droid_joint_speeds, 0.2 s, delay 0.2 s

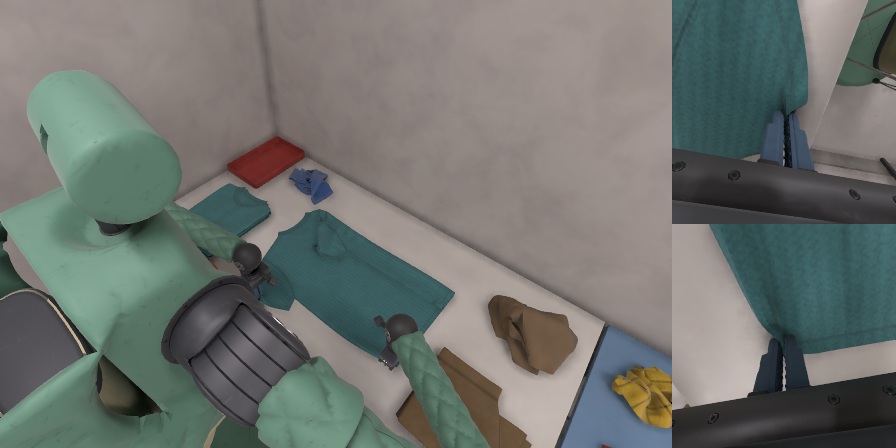R joints 16 61 -57 125 44 -79 -32, 455 -299 15, 1 0 -100, 100 0 1, 5. L joints 22 57 -77 134 33 -82 -14, 342 202 14, 0 0 -100, -100 0 0, 4. Torso joints 866. Base. Camera -3 -470 1124, 51 45 -73, 66 -75 0

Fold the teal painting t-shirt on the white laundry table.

[0.08, 0.00, 0.03, 0.01, 0.21, -0.16, -0.04, 0.94, 0.14, 0.02, 0.11, 0.14, 0.36, -0.21, -0.02, 0.95, 0.000, 0.000, 0.000, 0.00]
